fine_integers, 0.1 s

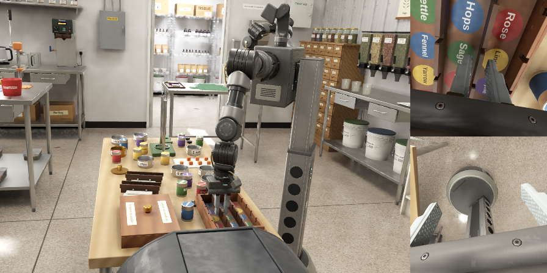R 319 -379 383, 0 0 -100, -48 -88 0, 110. L 31 756 38, 0 0 -100, 81 59 0, 20. Base. Camera -357 1881 625, 37 -89 -26, -92 -40 6
31892,-37932,38289,-30438,7774,31,11000,3053,75627,3788,14258,27967,-21,1985,0,0,0

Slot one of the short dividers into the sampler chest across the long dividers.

31899,-37962,38273,-30436,7773,35,11000,3077,75595,5397,14253,27965,-23,1985,-3,1,-2
